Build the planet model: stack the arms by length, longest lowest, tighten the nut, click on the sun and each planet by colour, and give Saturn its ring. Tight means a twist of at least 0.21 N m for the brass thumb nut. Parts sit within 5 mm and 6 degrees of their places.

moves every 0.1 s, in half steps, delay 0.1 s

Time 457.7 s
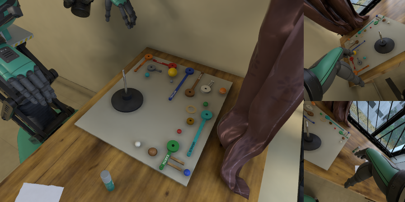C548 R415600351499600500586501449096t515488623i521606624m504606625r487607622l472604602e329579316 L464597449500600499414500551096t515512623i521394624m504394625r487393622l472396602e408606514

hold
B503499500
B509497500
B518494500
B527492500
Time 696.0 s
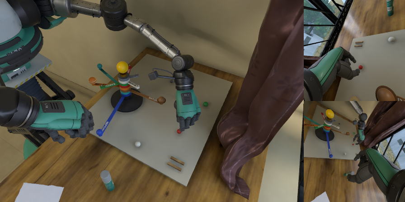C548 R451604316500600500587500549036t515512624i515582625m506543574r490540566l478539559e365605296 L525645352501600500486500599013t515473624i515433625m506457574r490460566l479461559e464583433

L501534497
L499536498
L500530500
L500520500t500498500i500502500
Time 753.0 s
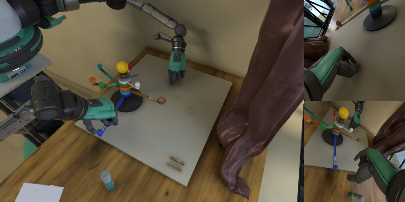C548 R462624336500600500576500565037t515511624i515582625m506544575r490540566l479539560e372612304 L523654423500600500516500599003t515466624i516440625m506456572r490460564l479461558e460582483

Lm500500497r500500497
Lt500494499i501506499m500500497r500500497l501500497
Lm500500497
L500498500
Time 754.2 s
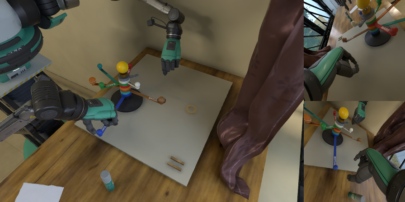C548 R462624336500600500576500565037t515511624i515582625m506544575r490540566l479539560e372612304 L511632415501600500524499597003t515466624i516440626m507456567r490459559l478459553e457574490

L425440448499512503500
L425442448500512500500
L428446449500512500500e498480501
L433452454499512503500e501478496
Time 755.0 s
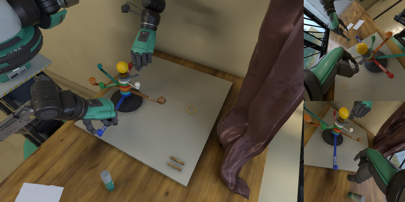C548 R462624336500600500576500565037t515511624i515582625m506544575r490540566l479539560e372612304 L487615399500600501537500593003t515466624i516440626m507456567r490459559l478459553e456569491

L500500500
hold
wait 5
L489504493
L481510485
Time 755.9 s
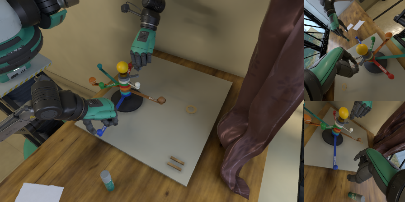C548 R462624336500600500576500565037t515511624i515582625m506544575r490540566l479539560e372612304 L487615398500600500537500593003t515466624i516440626m507456567r490459559l478459553e456569490

L484512488
L492512496
L498512501
L500510500
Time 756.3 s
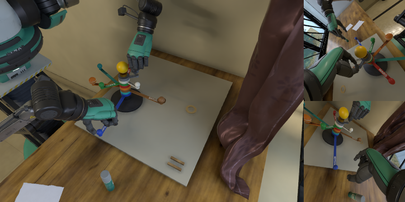C548 R462624336500600500576500565037t515511624i515582625m506544575r490540566l479539560e372612304 L484618396500600501537500593003t515466624i516440626m507456567r490459559l478459553e456569490

L500508500
L500506500
hold
hold
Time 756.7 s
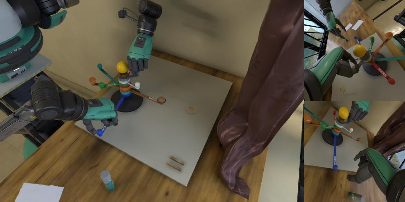C548 R462624336500600500576500565037t515511624i515582625m506544575r490540566l479539560e372612304 L484619396500600501537500593003t515466624i516440626m507456567r490459559l478459553e456570490

hold
L500502500t502490497i501509497
Lm500500499
L500502500t500497499i500503499
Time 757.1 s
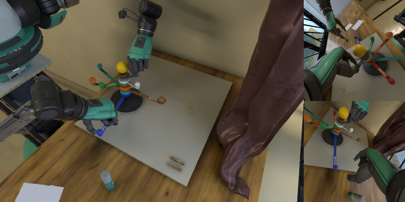C548 R462624336500600500576500565037t515511624i515582625m506544575r490540566l479539560e372612304 L484620396500600500537500593002t516465624i516441626m507456567r490459559l478459553e456570490

Lt499501500i500499500m500500501
Lt499502500i500498500m500500501
Lt499502500i500498500
Lt500503500i500497500
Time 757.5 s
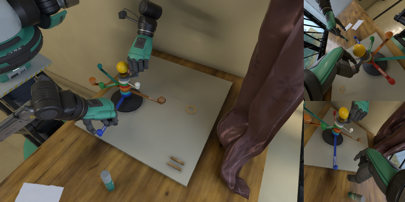C548 R462624336500600500576500565037t515511624i515582625m506544575r490540566l479539560e372612304 L485620396500600500537500593005t515467625i516439626m507456567r490459559l478459553e457570490

Lt500504500i500496500
Lm500500502r500500502l500500502
Lm500501504r500500503l500501504
Li499500500r500500504
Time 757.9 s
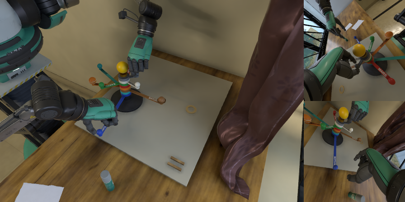C548 R462624336500600500576500565037t515511624i515582625m506544575r490540566l479539560e372612304 L485620396500600500537500593011t515471624i516435626m507456568r490459560l478459554e457570490

Lm500501504l501501503
Lm500500502r500500502l501501503
Lm500500502r500500502l500500502
L498494501m499499502l500500501
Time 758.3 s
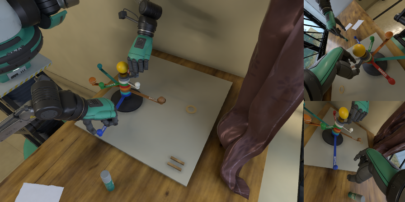C548 R462624336500600500576500565037t515511624i515582625m506544575r490540566l479539560e372612304 L485620396500600500537500593010t515471624i515435626m507457572r490459564l479461559e457570490

L498490501r500501501
Lr500501501
hold
Lt500497500i501504500
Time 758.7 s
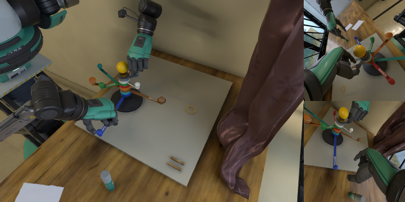C548 R462624336500600500576500565037t515511624i515582625m506544575r490540566l479539560e372612304 L484619396500600500537500593011t515471624i515435626m506457574r490460566l478461559e456570490

Lt500495500i501506500
Lt500495500i501506500
Lt500495500i500506500
Lt500495500i500506500
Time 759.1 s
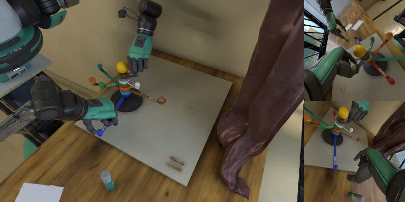C548 R462624336500600500576500565037t515511624i515582625m506544575r490540566l479539560e372612304 L484619396500600500537500593002t515466625i516441626m506456574r490460566l479461559e456570490

Lt500495500i500503500
Lt500498499i501504498
L500500500t501493497i502510496m500500499r500500499l500500499
Lm501500497r500500497l500500497
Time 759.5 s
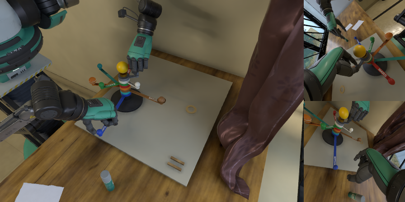C548 R462624336500600500576500565037t515511624i515582625m506544575r490540566l479539560e372612304 L484619396500600500537500593000t515464624i516444625m506456574r490460565l478461559e456570490

Li501508498
Lm500500497r500500497l501499498
Li500503499m500500497r500499498l501499498
hold
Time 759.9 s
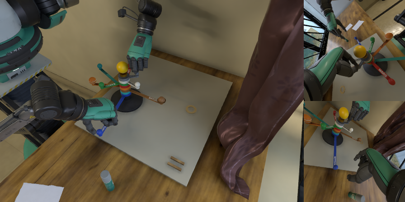C548 R461624336500600500576500565037t515511624i515582625m506544575r490540566l479539560e372612304 L484618396500600500537500593000t516461623i517448625m506456570r490460562l479460556e456570490

hold
L500506500
L500508500m500500501l500500501
L501512502500500500500r500500501
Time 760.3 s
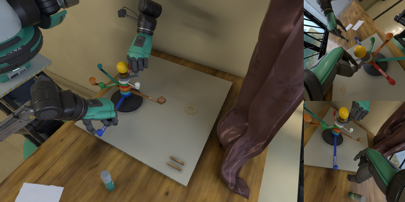C548 R461624336500600500576500565037t515511624i515582625m506544575r490540566l479539560e372612304 L484618396500600500537500593000t516460623i517448624m507456569r490459561l479460555e457570490

L501516502l500501501
L499518503i501504499
L499522503
L501524502
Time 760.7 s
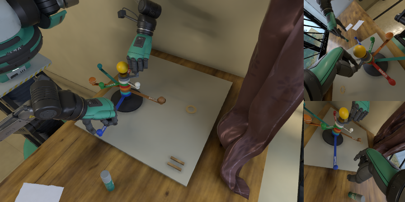C548 R461624336500600500576500565037t515511624i515582625m506544575r490540566l479539560e372612304 L484619396500600499537500593000t515461623i517448625m507456570r490459562l479461556e456570490

L501526504
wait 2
L501514504
L501502504t500497500m500500501
L501500502t500500501i500500499m500500502r500500501l500500501
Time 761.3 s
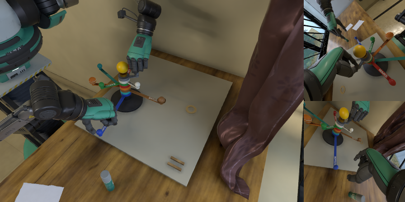C548 R461624336500600500576500565037t515511624i515582625m506544575r490540566l479539560e372612304 L484619396500600500537500593000t515461623i517448625m507456570r490459562l479461556e456570490

Lt500507501i499492500m500500503r500500502l500500502
Lt500511501i498487501m500500503r500501503
Lt500512501i498488501r500500502l500500502
Lt500507501r500500502
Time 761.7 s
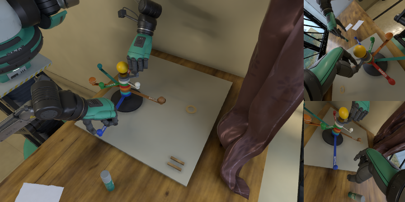C548 R462624336500600500576500565037t515511624i515582625m506544575r490540566l479539560e372612304 L484619396500600500537500593006t515468624i516438625m507456573r490460565l478461558e456570490

Lt500502500m500500501
hold
L502496499
L517480495
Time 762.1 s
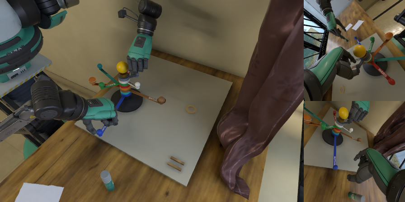C548 R462624336500600500576500565037t515511624i515582625m506544575r490540566l479539560e372612304 L484619396500600500537500593012t515472624i515434625m507456574r490460566l478461559e456570490

L535466491e512486477
Re497496497 L541476489e513484473
L534496489
L519504494
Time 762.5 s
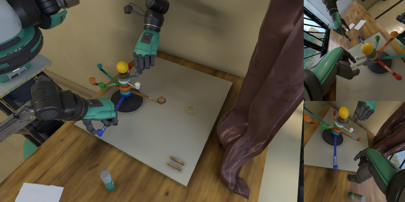C548 R462624336500600500576500565037t515511624i515582625m506544575r490540566l479539560e372611303 L492614394500600500537500593012t515472624i515434625m507456574r490460566l478461559e459568485

hold
hold
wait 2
Lt499504501i499494501
Lt499516502i499481502
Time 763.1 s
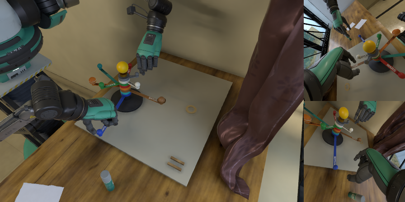C548 R462624336500600500576500565037t515511624i515582625m506544575r490540566l479539560e372612304 L493615394500600500537500593012t515472624i515434625m507456574r490460566l478461559e459568485

Lt500530501i500469500
Lt501533498i501469497
Lt501524496i501480496
hold
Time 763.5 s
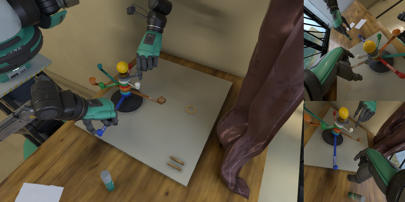C548 R462624336500600500576500565037t515511624i515582625m506544575r490540566l479539560e372612304 L493615394500600500537500593061t515504625i515400625m507456574r490460566l478461559e459568485

Lt500505499
Li500499500
hold
Lt500497501i500502501
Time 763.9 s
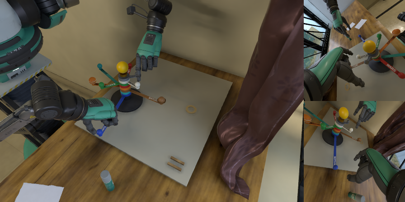C548 R462624336500600500576500565037t515511624i515582625m506544575r490540566l479539560e372612304 L493615394500600500537500593072t515513623i515394623m507456574r490460566l478461559e459568485

L510504497500496500500t500489501i500512502
L523512493500490500500t500489501
L545524488500482500500t500489500i500511500
L567534481499472498500t500491497i500511492
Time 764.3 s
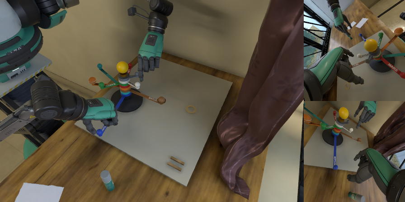C548 R461624336500600500576500565037t515511624i515582625m506544575r490540566l479539560e372612304 L496617393500600500533500595056t516502624i515406626m507456574r490460566l478461559e460569482

L581544479499466498500t500489491i500512487
L585546478499466498500i500504492e516508457
L585548478500466500500t499498495i500503493e518508449
L585548476499464498500t499497492
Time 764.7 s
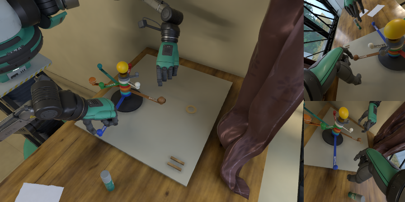C548 R462624336500600500576500565037t515511624i515582625m506544575r490540566l479539560e372612304 L513626388499600500510500600037t516489616i515417615m507456574r490460566l478461559e464571473

L585550476501464497500t500494499i501506499m500500499r500500499
L583552476501464497500t500498496i500500498m499500500r499500500
L577554478499464498500t500496499i500504499m500500499l501500500
L569556481499466496500t500490497i501509497m500500497r500500497l501500498
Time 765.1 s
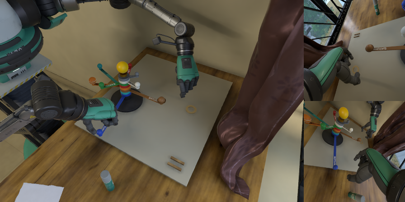C548 R462624336500600500576500565037t515511624i515582625m506544575r490540566l479539560e372612303 L530636383499600500484499599032t515486612i516422611m506456574r490460566l478461559e467577459

L552550486499474496500t500501498i500498500m500500501r501500500l501500500
L531540491499482498500m500500501r500500501l500500501
L513522496499488498500
L504508499
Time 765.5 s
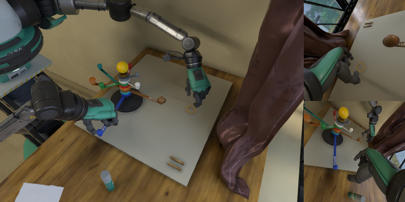C548 R462624336500600500576500565037t515511624i515582625m506544575r490540566l479539560e372612303 L540646381499600500467500595031t515485610i515421611m506456574r490460566l479461559e467582451

hold
Lt500501500
hold
hold
hold
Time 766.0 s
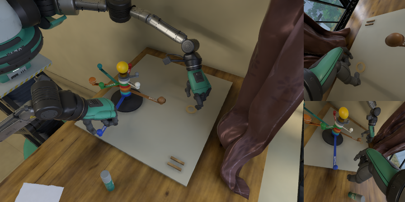C548 R462624336500600500576500565037t515511624i515582625m506544575r490540566l479539560e372612303 L540647381500600500466500594033t515487610i515420611m506456574r490460566l479461560e467582451

L499514498
L501530497
L501546497e498522473
L501548497
L499538498502500499500
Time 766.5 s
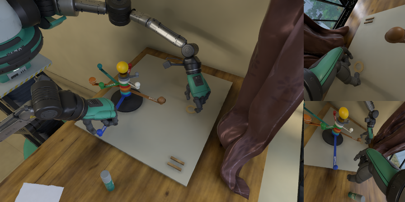C548 R462624336500600500576500565037t515511624i515582625m506544575r490540566l479539560e372612304 L540654380500600500466500594033t515487610i515420611m506456574r490460566l479461560e466587447

L498526501
L500510500
hold
hold
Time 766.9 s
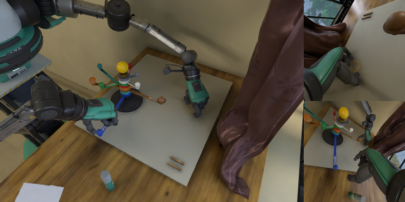C548 R461624336500600500576500565037t515511624i515582625m506544575r490540566l479539560e372612304 L540658380500600500466500594033t515487610i516420610m506456574r490460566l479461560e466589445

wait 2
L501504502t500497497i500502497
Lt501495497i501504498
Li501505498
Lt501496499i501504500
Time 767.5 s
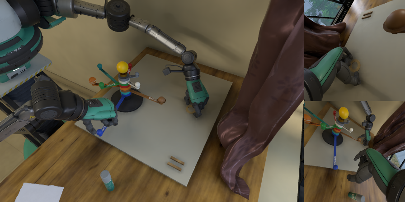C548 R462624336500600500576500565037t515511624i515582625m506544575r490540566l479539560e372612304 L541658380500600500466500594028t516483607i516423608m506456574r490460566l479461560e466589445

Lt501495500i501505500
Li500505500
Lt500501500i500501500
Lt500498499i500503499m500500499r500500499l500500499
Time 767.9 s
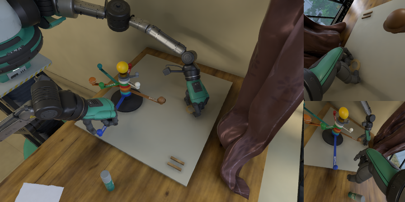C548 R462624336500600500576500565037t515511624i515582625m506544575r490540566l479539560e372612304 L540658380500600500466500594024t517481607i517427608m506456574r490460566l479461560e466589445

Lt500495498i501505498m500500497r500500497l501500497
hold
Lt500494498i501506498m500500497r500500497l501499497
Lm500500497r500500497
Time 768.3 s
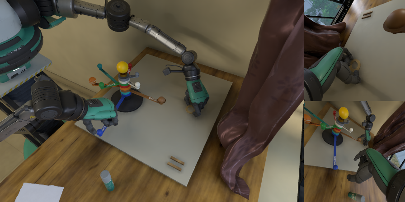C548 R462624336500600500576500565037t515511624i515582625m506544575r490540566l479539560e372612304 L540658380500600500466500594024t517481607i517427608m506456571r490460563l479461557e466589445

Lm500500497l500500498
Lm500500497r500500497l500500498
hold
L498498501m500500497r500499497l500499498
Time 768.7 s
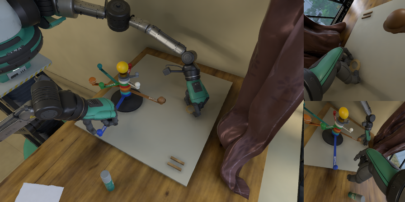C548 R462624336500600500576500565037t515511624i515582625m506544575r490540566l479539560e372612304 L540658380500600500466500594024t517481607i517427608m506456567r490460560l479460554e466589445

L498486501
L498470501500502500500m500500497r500499498l500499498
L491446497500512500500
L479430492498524501500
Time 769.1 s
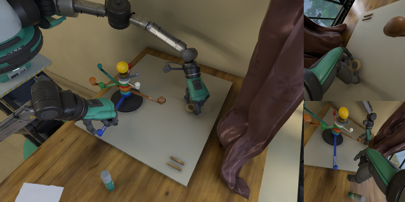C548 R462624336500600500576500565037t515511624i515582625m506544575r490540566l479539560e372612304 L539653380500600500469500595024t517481607i517427608m506456564r490459557l478459552e466586447

L461428489498532501500m500499499r500499499l500500499
L443436486501536502500
L435442485501538502500e503464529
L431448481500538500500
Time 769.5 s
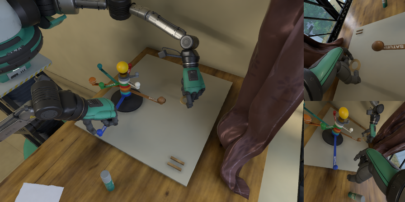C548 R462624336500600500576500565037t515511624i515582625m506544575r490540566l479539560e372612304 L529639377500600500494500600025t517481607i517427608m506455563r490458556l478459551e467578454

L431454481501538502500
L433458481499536503500
L448468487499526503500
L466480492501516502500
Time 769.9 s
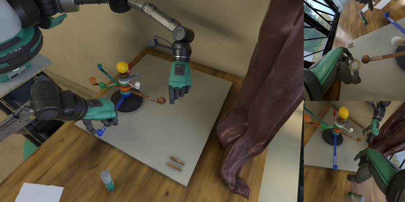C548 R462624336500600500576500565037t515511624i515582625m506544575r490540566l479539560e372612304 L516630374501600500518500598025t517481607i517427608m506455563r490458556l478459551e467575458

L484490496501508502500
hold
hold
hold
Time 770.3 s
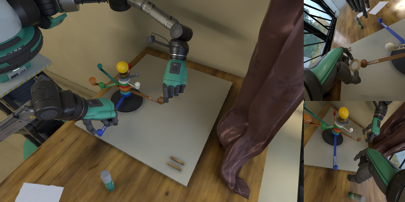C548 R462624336500600500576500565037t515511624i515582625m506544575r490540566l479539560e372612304 L514629373500600500522500598025t517481607i517427608m506455563r490458556l478459551e467574458

hold
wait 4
L485502500
L473506502
L472514504
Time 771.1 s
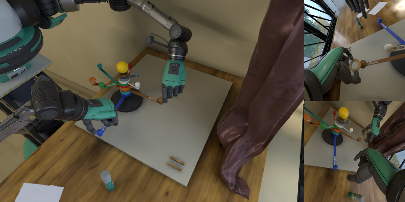C548 R462624336500600500576500565037t515511624i515582625m506544575r490540566l479539560e372612304 L511630373500600500522500598025t517481607i517427608m506455563r490458556l478459551e467574460

L478522503e498502515
L486526502e499502509
L494520500
L500518500
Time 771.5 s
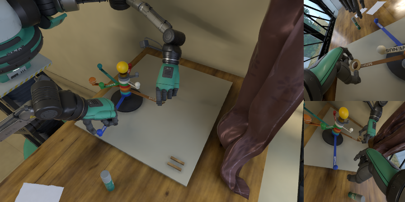C548 R462624336500600500576500565037t515511624i515582625m506544575r490540566l479539560e372612304 L508635374500600500522500598025t517481607i517427608m506455563r490458556l478459551e467575462

L500516500
hold
L500502500
hold
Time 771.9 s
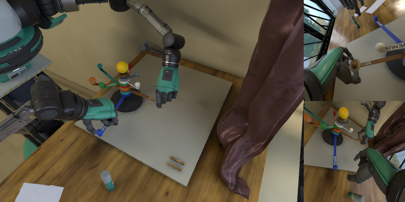C548 R461624336500600500576500565037t515511624i515582625m506544575r490540566l479539560e372612304 L508637374500600500522500598025t517481607i517427608m506455563r490458556l478459551e467576462

hold
L500498500t500497499i500503499
Lt500499500i500501500
Lt499501500i500499500
L500496500t498502500i500498500
L500486500t500503501i500497500
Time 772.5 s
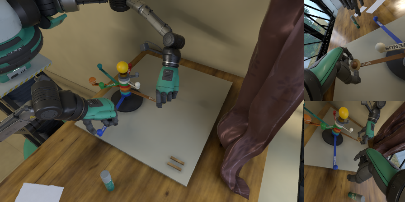C548 R462624336500600500576500565037t515511624i515582625m506544575r490540566l479539560e372612304 L508637374500600500522500598026t516481607i517426608m506455563r490458556l478459551e467576462

L500472500i500497500m500501504r500502502l500500502
L503450495500496500500t500506506i499493506m500501506r500502506l500501503
L505434484500492500500t499505505m500500506l501502506
L518444457500484500500i499496504m500500506e503474461
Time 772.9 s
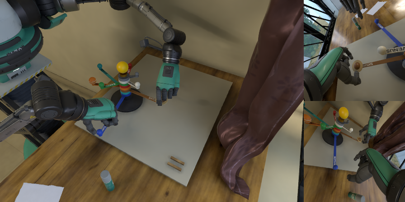C548 R462624336500600500576500565037t515511624i515582625m506544575r490540566l479539560e372612303 L509629373500600500520500598034t516486611i516420612m506456568r490460560l478459553e467572461

L531468430499478498500m500500505r500500502l500500503e505482429
L535490418499476498500r500500502l500500502e501492416
L533502423500478500500m500500502r500500502
L526506442500484500500r500500502
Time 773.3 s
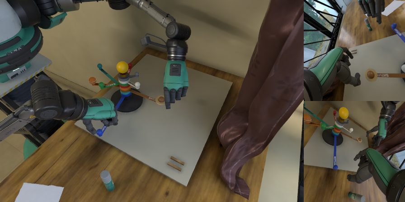C548 R462624336500600500576500565037t515511624i515582625m506544575r490540566l479539560e372612304 L515623359500600500505500600037t515488613i515417613m506456573r490460564l478460558e466570445

L516506464499490498500r500500502l501500501
L507502483
L503500495499498498500
L500500500
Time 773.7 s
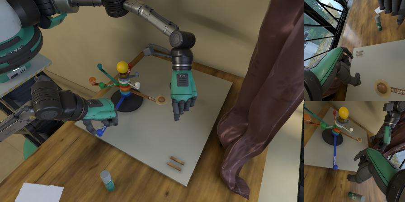C548 R462624336500600500576500565037t515511624i515582625m506544575r490540566l479539560e372612304 L518624352500600500499500600037t515488613i515417613m506456574r490460566l479461559e466572439

hold
hold
hold
hold
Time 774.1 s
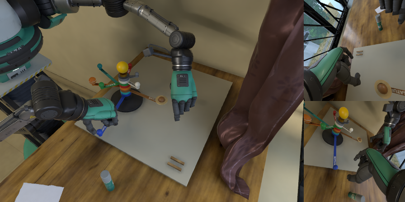C548 R462624336500600500576500565037t515511624i515582625m506544575r490540566l479539560e372612304 L518624352500600500499500600037t515488613i515417613m506456574r490460566l479461559e466572439

hold
hold
hold
hold
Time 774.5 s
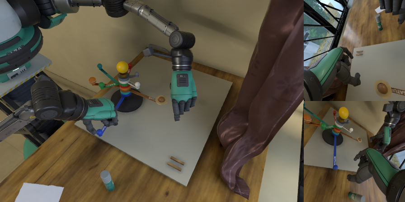C548 R462624336500600500576500565037t515511624i515582625m506544575r490540566l479539560e372612304 L518624352500600500499500600037t515488613i515417613m506456574r490460566l479461559e466572439

done
